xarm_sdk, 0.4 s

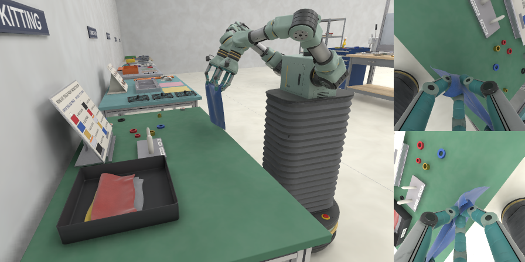R 575 -69 247, 46 0 -89, -89 1 -46, 2, tips 0 -8 148, 7 6 148, -7 6 148. L 576 94 246, 47 0 -88, 88 -1 47, 0, tips 0 8 148, 6 -6 148, -5 -4 149. Base. Camera 928 1192 481, -19 -91 -37, -97 23 -5
right.set_servo_cartesian([575.5, -68.9, 246.7, -152.6, 0.0, -90.6])
right.set_gripper_position(9)
right.move_thumb(0.0, -7.8, 147.8)
right.move_index(7.1, 5.6, 147.9)
right.move_middle(-6.9, 6.4, 148.4)
left.set_servo_cartesian([575.9, 94.2, 245.9, 152.0, -0.2, 89.5])
left.set_gripper_position(0)
left.move_thumb(0.0, 8.4, 148.5)
left.move_index(5.6, -5.7, 147.9)
left.move_middle(-5.1, -4.3, 148.9)
base.move(0.0, 0.0, 0.0)

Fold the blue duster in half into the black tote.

right.set_servo_cartesian([584.8, -68.9, 305.8, -154.4, -0.2, -90.6])
right.set_gripper_position(104)
right.move_thumb(0.0, 12.3, 136.0)
right.move_index(-15.9, -8.8, 130.5)
right.move_middle(17.2, -9.3, 129.9)
left.set_servo_cartesian([585.5, 94.6, 306.0, 154.0, -0.3, 89.5])
left.set_gripper_position(124)
left.move_thumb(0.0, -12.8, 136.4)
left.move_index(-16.3, 9.8, 130.5)
left.move_middle(20.3, 11.8, 129.7)
base.move(0.1, 0.0, 0.0)
